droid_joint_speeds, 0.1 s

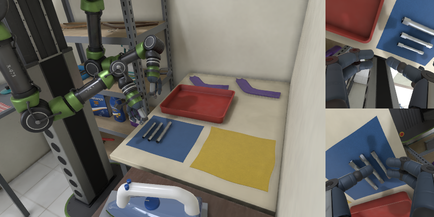R joints -59 -7 114 -43 -98 -106, 326 33 52, 5 0 -100, -91 41 -4, 22, tips 0 -20 129, 12 19 131, -12 19 131. L joints 11 -21 134 43 -104 110, 327 193 97, 0 -2 -100, 29 -96 2, 22, tips 0 20 129, 12 -19 130, -12 -19 131. Torso joints 660. Base. Camera 828 -572 592, -45 72 -53, 88 47 -11

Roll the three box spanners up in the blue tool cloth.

[0.08, -0.12, -0.16, 0.00, -0.48, 0.99, 0.82, 0.000, 0.000, 0.000, 0.000, 0.000, 0.000, 0.000, 0.000, 0.000, -0.20, -0.15, -0.39, 0.00, 0.22, -0.63, 0.82, 0.000, 0.000, 0.000, 0.000, 0.000, 0.000, 0.000, 0.000, 0.000, 0.000, 0.000, 0.000, 0.00]
